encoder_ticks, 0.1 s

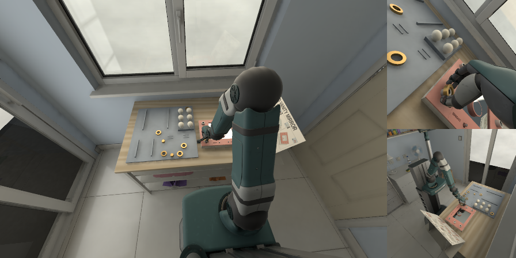R joints -4 26 138 -20 -2, 484 46 818, -1 -2 -100, 99 10 -1, 29, tips 15 22 124, 21 64 125, 4 67 126. Torso joints 583. Base. Head -5 52. Camera 14 166 1528, 61 -6 -79, -9 -100 0
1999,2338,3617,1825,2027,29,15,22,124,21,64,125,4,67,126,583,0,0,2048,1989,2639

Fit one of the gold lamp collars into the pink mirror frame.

1998,2349,3618,1813,2028,27,15,22,124,21,66,125,4,67,126,583,0,0,2048,1989,2639
